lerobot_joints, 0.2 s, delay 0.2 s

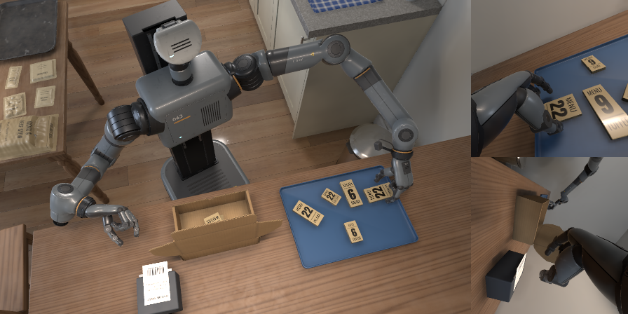R joints -24 23 50 127 -71 78 56, 378 -366 147, 94 3 -34, 2 99 15, 20, tips 17 22 124, 26 71 125, 6 44 75, -13 40 67. L joints 93 89 -125 70 -16 39 137, 622 461 41, -4 -27 -96, -99 11 1, 43, tips 17 -6 124, 27 -86 125, 6 -44 74, -13 -40 66. Torso joints 497. Base. Camera 786 -188 1147, -43 21 -88, 48 87 -3
{"right_j1.pos": -23.6, "right_j2.pos": 22.9, "right_j3.pos": 50.0, "right_j4.pos": 127.1, "right_j5.pos": -71.4, "right_j6.pos": 78.0, "right_j7.pos": 56.3, "right_grip.pos": 20, "right_thumb_x.pos": 17.1, "right_thumb_y.pos": 21.7, "right_thumb_z.pos": 123.6, "right_index_x.pos": 25.7, "right_index_y.pos": 71.2, "right_index_z.pos": 124.9, "right_middle_x.pos": 5.6, "right_middle_y.pos": 44.1, "right_middle_z.pos": 74.8, "right_ring_x.pos": -13.1, "right_ring_y.pos": 40.0, "right_ring_z.pos": 66.8, "left_j1.pos": 92.9, "left_j2.pos": 89.2, "left_j3.pos": -125.5, "left_j4.pos": 70.2, "left_j5.pos": -16.2, "left_j6.pos": 39.2, "left_j7.pos": 136.8, "left_grip.pos": 45, "left_thumb_x.pos": 16.7, "left_thumb_y.pos": -5.5, "left_thumb_z.pos": 123.7, "left_index_x.pos": 27.2, "left_index_y.pos": -86.4, "left_index_z.pos": 125.2, "left_middle_x.pos": 5.6, "left_middle_y.pos": -43.8, "left_middle_z.pos": 74.4, "left_ring_x.pos": -13.1, "left_ring_y.pos": -40.2, "left_ring_z.pos": 66.3, "t1.pos": 497.2, "forward.pos": 0.0, "left.pos": 0.0, "turn_left.pos": 0.0}

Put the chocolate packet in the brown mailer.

{"right_j1.pos": -23.6, "right_j2.pos": 22.9, "right_j3.pos": 50.0, "right_j4.pos": 127.1, "right_j5.pos": -71.4, "right_j6.pos": 77.9, "right_j7.pos": 56.4, "right_grip.pos": 20, "right_thumb_x.pos": 17.2, "right_thumb_y.pos": 21.7, "right_thumb_z.pos": 123.6, "right_index_x.pos": 26.2, "right_index_y.pos": 71.6, "right_index_z.pos": 124.9, "right_middle_x.pos": 5.6, "right_middle_y.pos": 44.2, "right_middle_z.pos": 74.9, "right_ring_x.pos": -13.1, "right_ring_y.pos": 40.0, "right_ring_z.pos": 66.9, "left_j1.pos": 91.0, "left_j2.pos": 89.4, "left_j3.pos": -124.9, "left_j4.pos": 71.0, "left_j5.pos": -15.1, "left_j6.pos": 37.9, "left_j7.pos": 135.1, "left_grip.pos": 41, "left_thumb_x.pos": 16.7, "left_thumb_y.pos": -7.5, "left_thumb_z.pos": 123.7, "left_index_x.pos": 27.1, "left_index_y.pos": -83.4, "left_index_z.pos": 125.2, "left_middle_x.pos": 5.6, "left_middle_y.pos": -43.7, "left_middle_z.pos": 74.5, "left_ring_x.pos": -13.2, "left_ring_y.pos": -40.2, "left_ring_z.pos": 66.4, "t1.pos": 497.2, "forward.pos": 0.0, "left.pos": 0.0, "turn_left.pos": 0.0}
